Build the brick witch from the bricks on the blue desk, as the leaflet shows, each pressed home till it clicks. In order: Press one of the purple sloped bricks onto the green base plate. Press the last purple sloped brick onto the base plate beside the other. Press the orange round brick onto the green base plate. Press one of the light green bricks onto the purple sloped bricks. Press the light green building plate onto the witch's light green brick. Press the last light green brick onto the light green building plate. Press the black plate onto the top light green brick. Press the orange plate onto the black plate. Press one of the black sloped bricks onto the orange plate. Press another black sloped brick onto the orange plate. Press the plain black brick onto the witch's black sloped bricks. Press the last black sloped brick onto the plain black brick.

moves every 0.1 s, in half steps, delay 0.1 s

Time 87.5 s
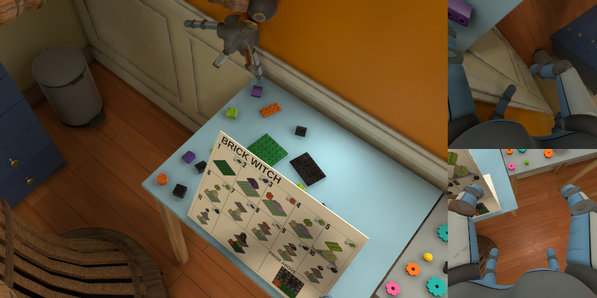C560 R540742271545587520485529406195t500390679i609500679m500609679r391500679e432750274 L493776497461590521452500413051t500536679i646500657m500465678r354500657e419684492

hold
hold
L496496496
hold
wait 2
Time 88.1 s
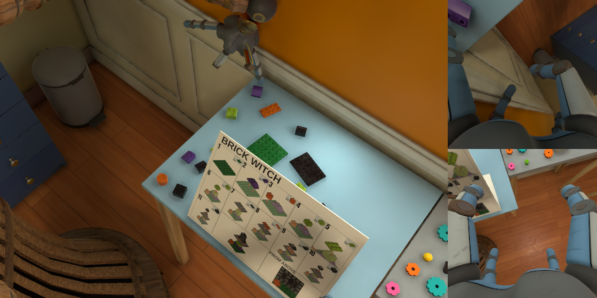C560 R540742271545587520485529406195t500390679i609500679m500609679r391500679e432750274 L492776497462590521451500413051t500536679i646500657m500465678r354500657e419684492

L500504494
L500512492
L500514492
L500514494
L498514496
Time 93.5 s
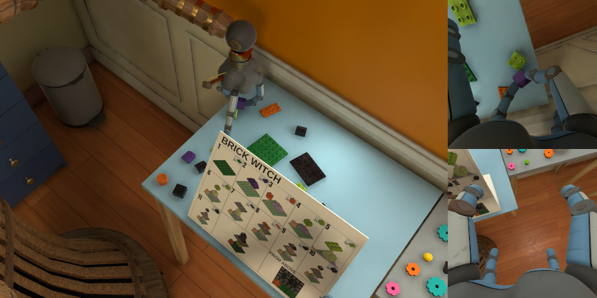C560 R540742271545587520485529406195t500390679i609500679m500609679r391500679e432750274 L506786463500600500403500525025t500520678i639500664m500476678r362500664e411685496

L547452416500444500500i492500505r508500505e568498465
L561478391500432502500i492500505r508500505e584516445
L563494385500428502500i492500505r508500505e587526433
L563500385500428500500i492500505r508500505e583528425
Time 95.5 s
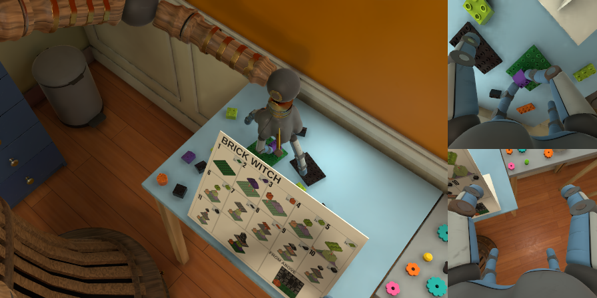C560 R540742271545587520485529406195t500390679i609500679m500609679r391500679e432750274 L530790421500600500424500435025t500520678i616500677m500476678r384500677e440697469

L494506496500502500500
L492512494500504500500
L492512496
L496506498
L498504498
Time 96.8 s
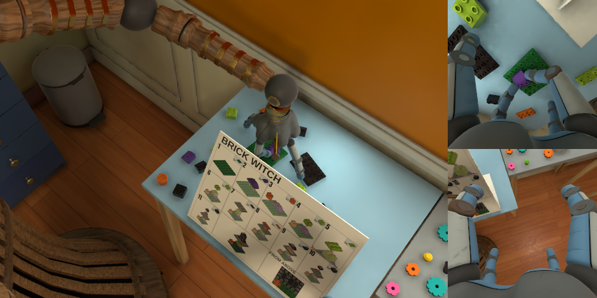C560 R540742271545587520485529406195t500390679i609500679m500609679r391500679e432750274 L529794420500600500423500436024t500520677i616500677m500476677r384500677e439699467

L498500502
L498498500
hold
hold
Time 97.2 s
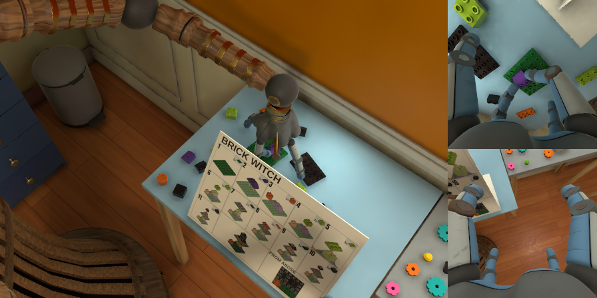C560 R540742271545587520485529406195t500390679i609500679m500609679r391500679e432750274 L529794420500600500423500436024t500520677i616500677m500476677r384500677e440698468

hold
Lt500482489m500527484
Lt500494497m500510496
Lt500501500m500499500
Lt500501500
Lt500501499m500499499
Lt500502500m500498500
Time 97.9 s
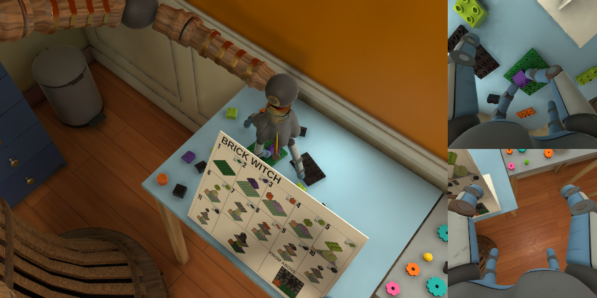C560 R540742271545587520485529406195t500390679i609500679m500609679r391500679e432750274 L529794420500600500423500436029t500523678i616500677m500474678r384500677e440698468

Lt500507500i506500497m500494500r494500497
Lt500513501i517500491m500489501r483500491
Li522500486m500492501r480500488
Lt500506501i519500487m500496501r481500487
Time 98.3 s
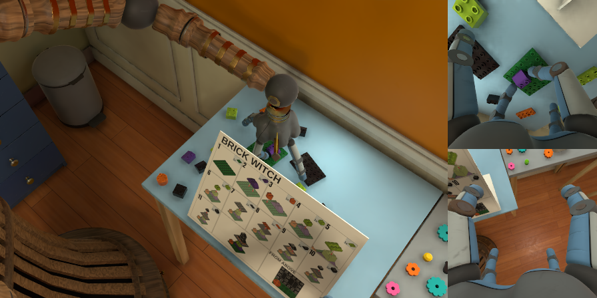C560 R540742271545587520485529406195t500390679i609500679m500609679r391500679e432750274 L529794420500600500423500436050t500534678i631500669m500465678r370500670e440698468

Li513500490r486500489
Li508500493r490500492
L498496500i505500496
L498492500
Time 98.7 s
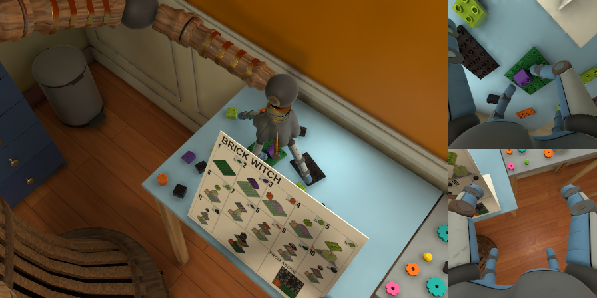C560 R540742271545587520485529406195t500390679i609500679m500609679r391500679e432750274 L529794420500600500423500436052t500536679i643500659m500464679r356500659e440698468

L498488500r499500499
L498480500
L496466502
L486446512
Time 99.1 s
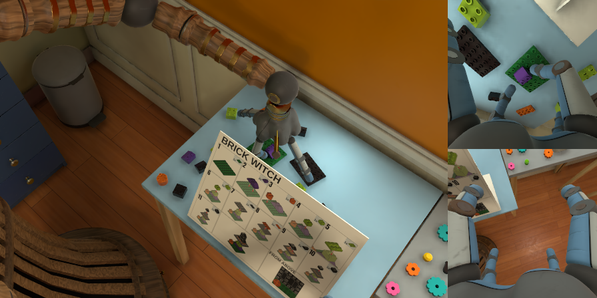C560 R540742271545587520485529406195t500390679i609500679m500609679r391500679e432750274 L529789421500600500423500436052t500536679i646500658m500464679r355500658e439697469

L470436528e478474540
L444454556e451480558
L419480581e425494569
L407496587500504502500e413498567
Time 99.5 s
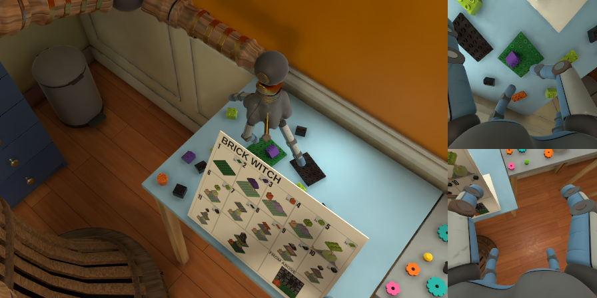C560 R540742271545587520485529406195t500390679i609500679m500609679r391500679e432750274 L520780429500600501423501436052t500536679i646500658m500464679r354500658e433693478

L401500581504514504500e415492561
L391500561510534508500e432478551
L382500541518554512500e448464544
L376500527522566512500e456454540
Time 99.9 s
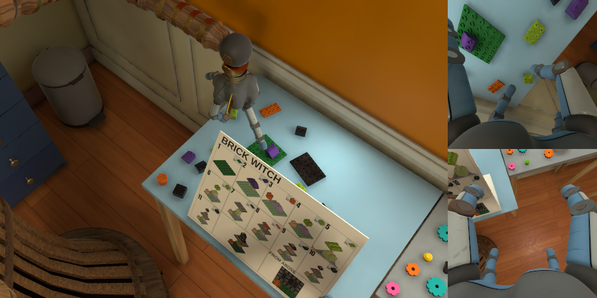C560 R540742272545587520485529406195t500390679i609500679m500609679r391500679e432750274 L498780445498600506413502451052t500536679i646500658m500464679r354500658e413691493

L374502517524566512500e460454536
L380504513520554508500e458458532
L396506513514536506500
L430512509506518504500
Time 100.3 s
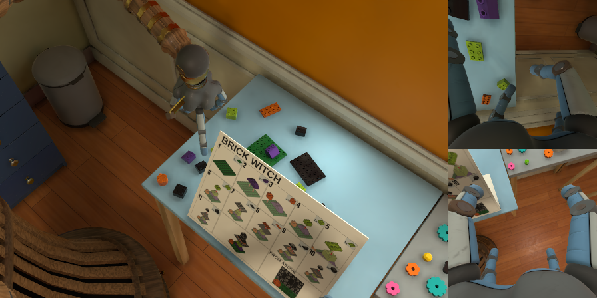C560 R540742271545587520485529406195t500390679i609500679m500609679r391500679e432750274 L472780450500597523400501493052t500536679i646500658m500464679r354500658e402681501

L464516504
L486512500
hold
hold
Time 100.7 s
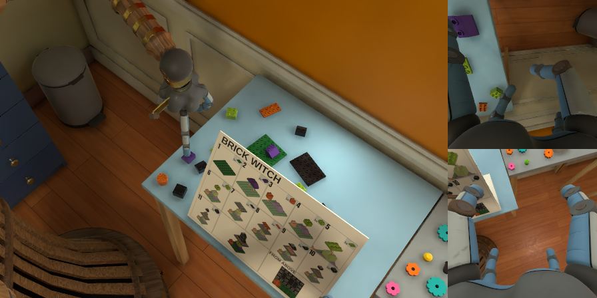C560 R540742271545587520485529406195t500390679i609500679m500609679r391500679e432750274 L465783451500597524400500498052t500536679i646500658m500464679r354500658e396680504

hold
hold
hold
L498512498
L500526498
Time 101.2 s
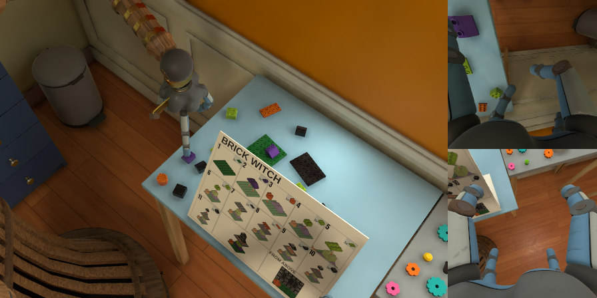C560 R540742271545587520485529406195t500390679i609500679m500609679r391500679e432750274 L465784451500597524400500498052t500536679i646500658m500464679r354500658e396681503

L500526498
L500518498
L506506506
L514500516i501500499
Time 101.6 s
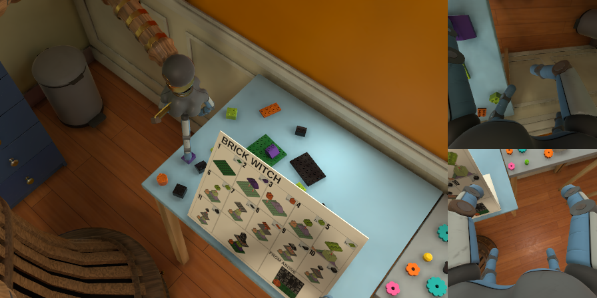C560 R540742271545587520485529406195t500390679i609500679m500609679r391500679e432750274 L466788451499597523400500498052t500536679i647500657m500464679r354500658e396683503

L528500532
L540500544i500499500e518486500
L546500552i498499501e524484498
L546498548i498499502
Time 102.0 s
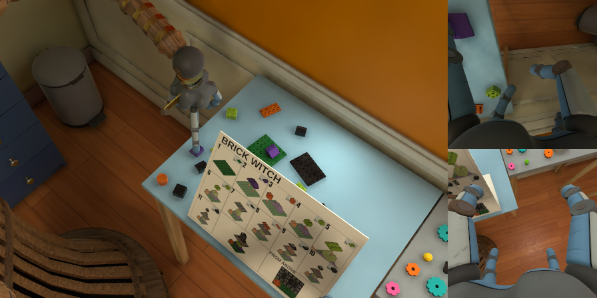C560 R540742271545587520485529406195t500390679i609500679m500609679r391500679e432750274 L474789460499597523400500498052t500536679i648500655m500464679r354500658e399680503

L534498538i497500503
L520496524i497500503
L508490510
L500484500i498500502
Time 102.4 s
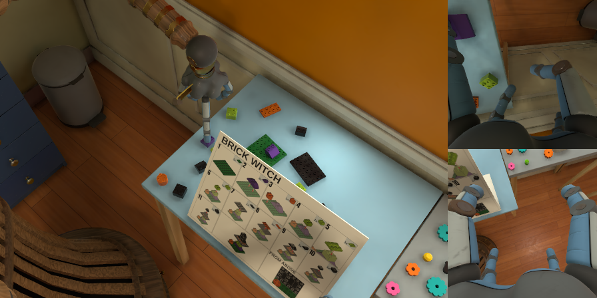C560 R540742271545587520485529406195t500390679i609500679m500609679r391500679e432750274 L480788466499597523400500498052t500536679i647500657m500464679r354500658e400679503

L498478496i499500501
L498476488
L500478464500494500500i500500499
L501482440496484500500i500500499e528514486
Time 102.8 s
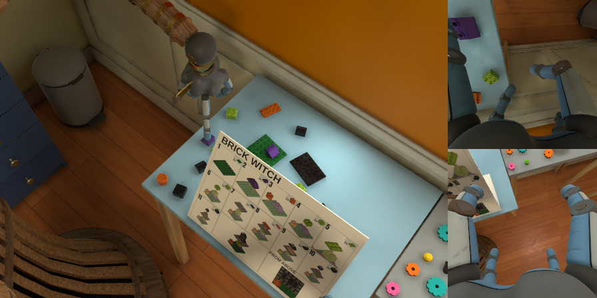C560 R540742271545587520485529406195t500390679i609500679m500609679r391500679e432750274 L480784464499597524400500497052t500536679i645500658m500464679r354500658e400678503

L501488420488456498500i501500499e522538480
L501494414480430494500e502566474
L501500412476416490500e482582472
L499504416478416488500e472584470
